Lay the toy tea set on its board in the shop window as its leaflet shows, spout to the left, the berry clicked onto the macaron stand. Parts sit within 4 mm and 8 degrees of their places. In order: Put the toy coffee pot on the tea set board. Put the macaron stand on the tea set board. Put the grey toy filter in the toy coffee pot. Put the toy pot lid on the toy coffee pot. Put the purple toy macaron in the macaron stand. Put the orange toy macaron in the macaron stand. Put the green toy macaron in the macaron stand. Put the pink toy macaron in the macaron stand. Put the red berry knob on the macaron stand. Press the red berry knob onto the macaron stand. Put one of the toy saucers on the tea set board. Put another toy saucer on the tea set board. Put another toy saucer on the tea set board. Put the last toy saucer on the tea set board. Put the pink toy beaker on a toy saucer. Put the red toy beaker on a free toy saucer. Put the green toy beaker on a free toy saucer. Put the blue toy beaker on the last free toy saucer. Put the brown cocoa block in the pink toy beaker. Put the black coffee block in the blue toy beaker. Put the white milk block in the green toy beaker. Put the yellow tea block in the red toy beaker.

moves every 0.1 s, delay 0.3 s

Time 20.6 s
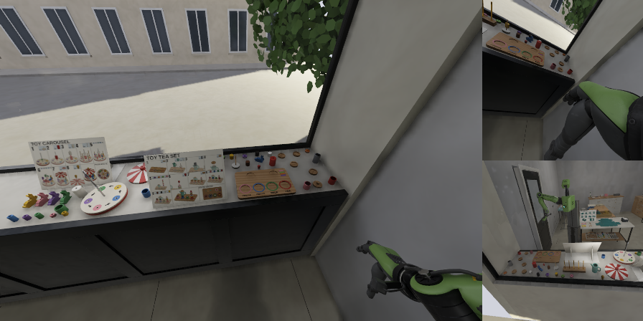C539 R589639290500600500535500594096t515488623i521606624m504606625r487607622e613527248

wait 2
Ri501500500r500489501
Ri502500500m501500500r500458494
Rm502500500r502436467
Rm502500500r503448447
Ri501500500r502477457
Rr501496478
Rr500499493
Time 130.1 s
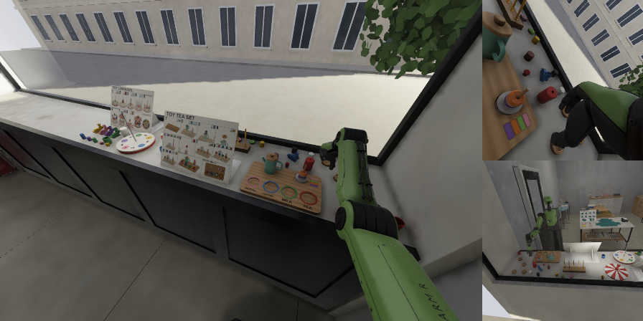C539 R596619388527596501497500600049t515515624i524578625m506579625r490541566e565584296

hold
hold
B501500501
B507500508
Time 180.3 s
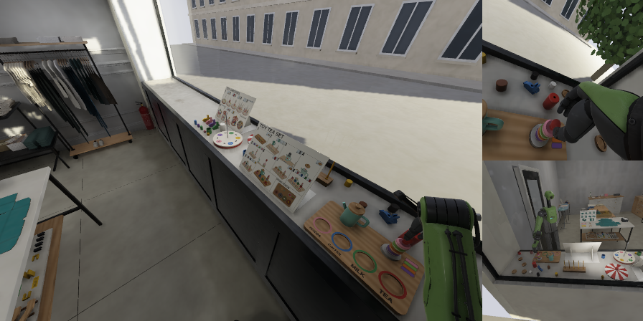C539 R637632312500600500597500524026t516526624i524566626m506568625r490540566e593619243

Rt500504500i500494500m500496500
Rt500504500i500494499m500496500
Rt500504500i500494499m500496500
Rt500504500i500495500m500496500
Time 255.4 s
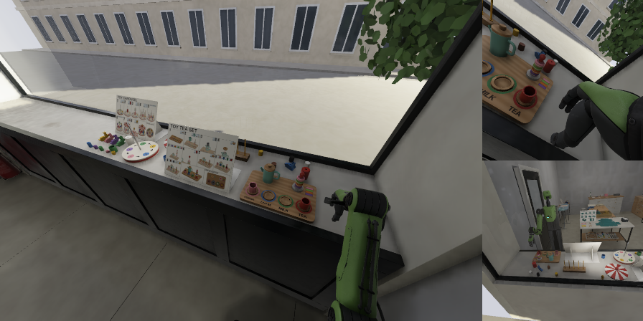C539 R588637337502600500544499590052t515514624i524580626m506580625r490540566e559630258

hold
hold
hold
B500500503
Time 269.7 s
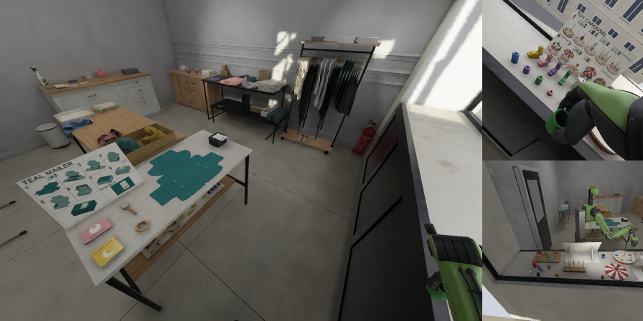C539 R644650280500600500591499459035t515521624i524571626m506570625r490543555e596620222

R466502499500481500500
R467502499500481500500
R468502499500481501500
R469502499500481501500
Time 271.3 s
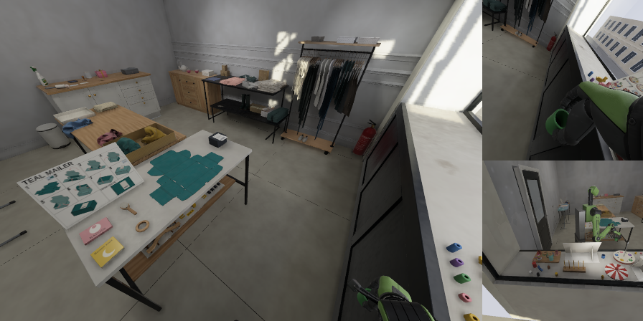C539 R590653277500600500581500559035t515521624i524571626m506570625r490543555e572631192

hold
B498500498
R499500501 B493500494
B486500486
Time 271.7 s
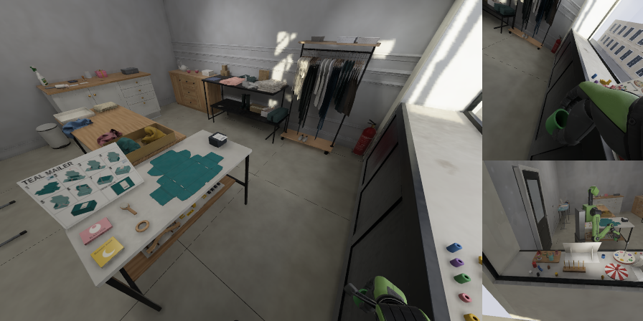C539 R588653276500600500579500562035t515521624i524571626m506570625r490543555e570632191

B478500479
R499499497 B470501471
B462501465
R500499498 B455502459
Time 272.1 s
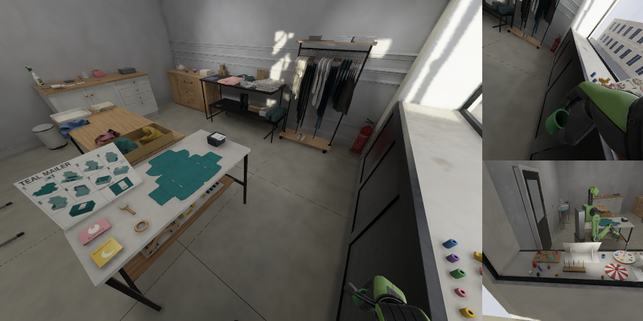C539 R588653276500600499579500562035t515521624i524571626m506570625r490543555e570632191

B449502454
B444503447
R499500498 B439503442
B434504438
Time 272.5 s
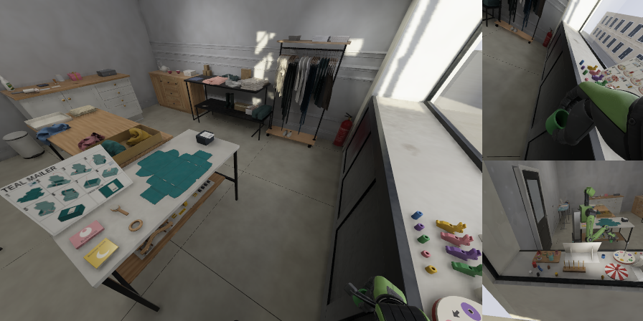C539 R588653276500600500579500562035t515521624i524571626m506570625r490543555e570632191

B430504435
B428504432
B426505431
B425505429
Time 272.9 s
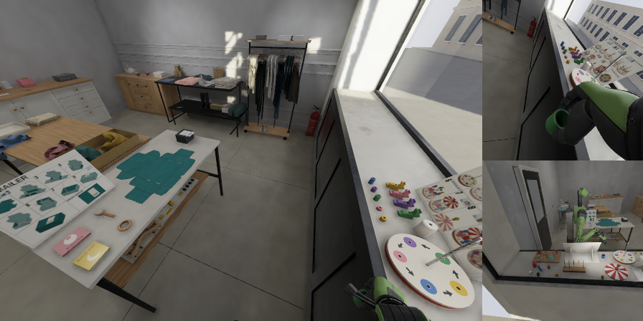C539 R588653276500600500579500562035t515521624i524571626m506570625r490543555e570632191

B424505429
B426505430
B427505431
B429505434
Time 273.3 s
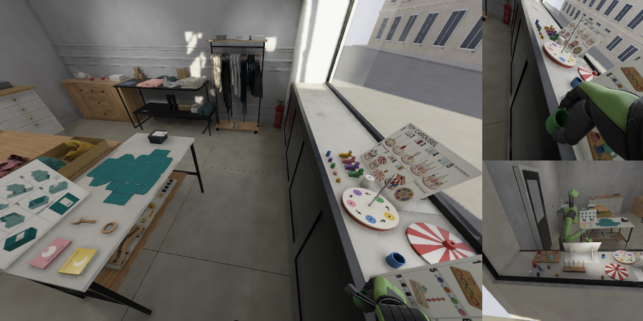C539 R588653276500600500579500562035t515521624i524571626m506570625r490543555e570632191

B432504437
Rt503514498 B436504441
B441504445
B446503450
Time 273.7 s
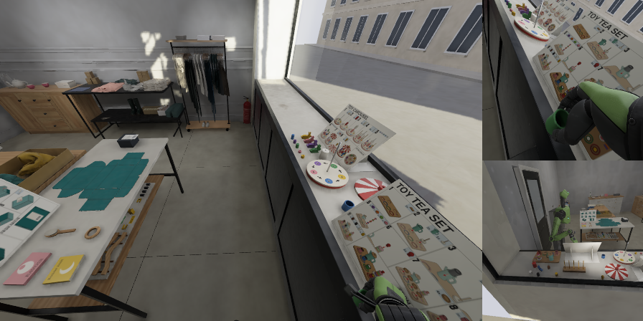C539 R588653276500600500579500562035t515521624i524571626m506570625r490543555e570632191

B453503457
R500500502 B459502463
B466502469
R500500502 B474501477
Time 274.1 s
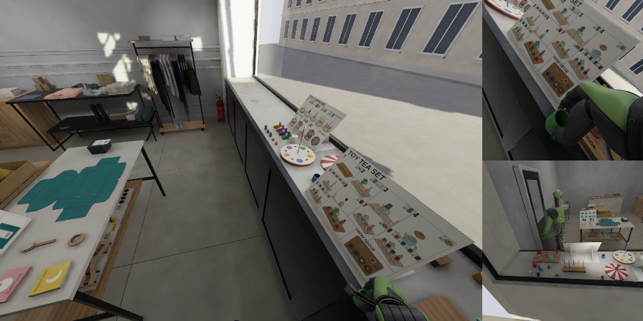C539 R588653276500600500579500562035t516521625i524571626m506570625r490543555e570632192

Rt500514497m499495499 B482501484
R500500503 B489501491
B496501493
B500501485
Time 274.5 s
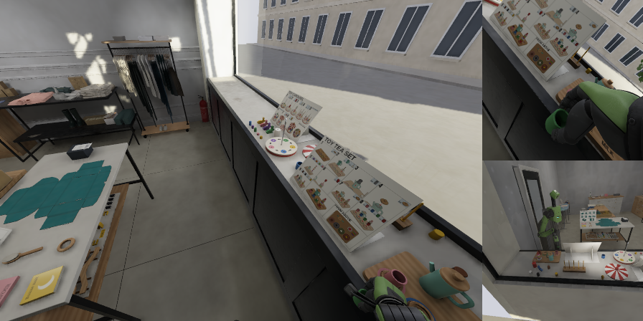C539 R588653276500600500579500562035t517521625i524571626m506570625r490543555e571632192

B501501466
B500501447
R500500498 B500501436
R500500497 B500501433
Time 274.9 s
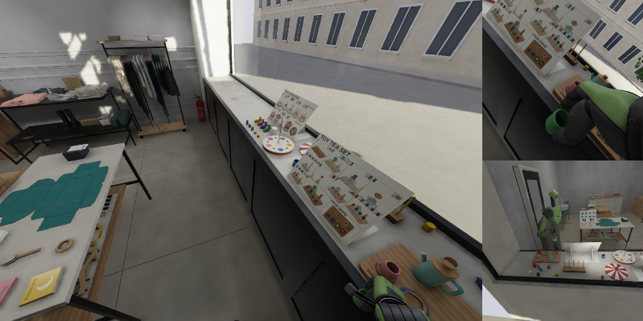C539 R588653276500600500579500562034t515521625i524571626m505570625r490543555e570632192

R500500499 B500501434
B500501442
B501501457
B501501476
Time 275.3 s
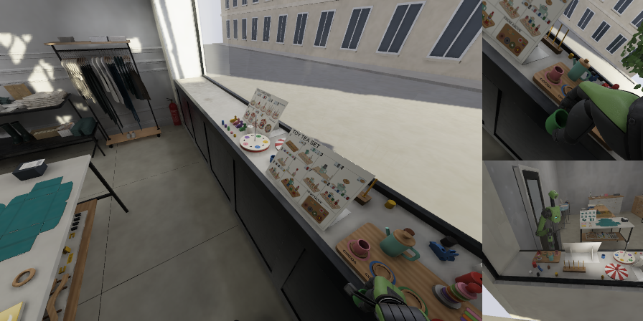C539 R588653276500600500579500562034t515521625i524571626m505570625r490543555e570632192

R500500501
R499500502
hold
hold
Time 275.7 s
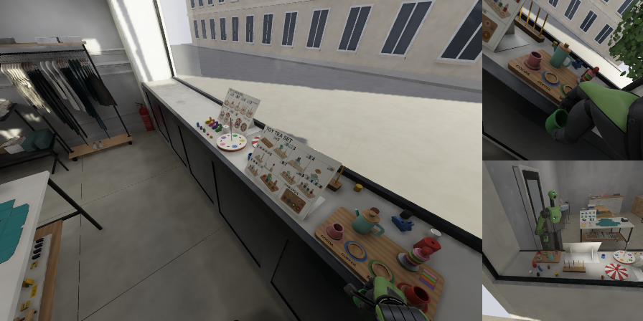C539 R588653276500600500579500562034t515521624i524571626m505570625r490543555e570632192

hold
R509498506500504500500 B500500500
R518496513500509500500
R529493520500513500500
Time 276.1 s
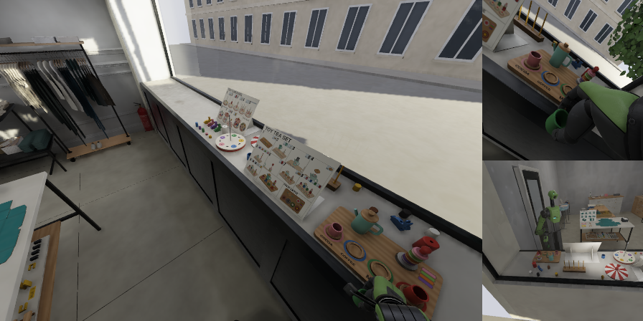C539 R588653276500600500579500562034t515521624i524571626m505570625r490543555e570632191

R536491525500515500500
R541490528500515500500
R542490528500514500500
R539492525500511499500
